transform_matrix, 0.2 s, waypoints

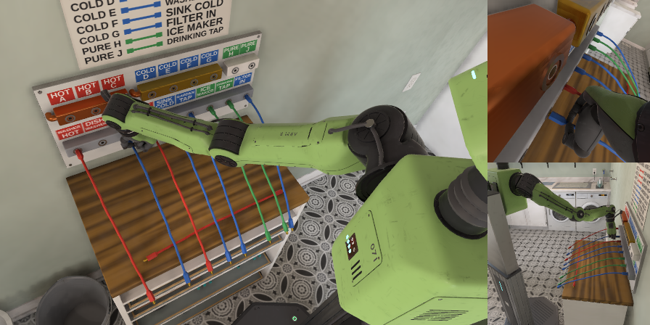R 574 -463 1017, 41 3 -91, -78 -50 -37, 0, tips 16 38 106, 19 53 109, 7 45 63, -10 43 55. Base. Camera 366 218 1904, -11 -59 -80, -99 1 13
matrix: 0.466 -0.784 0.409 0.574 -0.867 -0.498 0.033 -0.463 0.178 -0.370 -0.912 1.017; gripper: 0.000; thumb: 0.016 0.038 0.106; index: 0.019 0.053 0.109; middle: 0.007 0.045 0.063; ring: -0.010 0.043 0.055
base: 0.000 0.000 0.000

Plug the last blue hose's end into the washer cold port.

matrix: 0.461 -0.779 0.426 0.581 -0.867 -0.497 0.031 -0.472 0.188 -0.384 -0.904 1.023; thumb: 0.021 0.062 0.088; index: 0.025 0.029 0.088; ring: -0.010 0.044 0.055
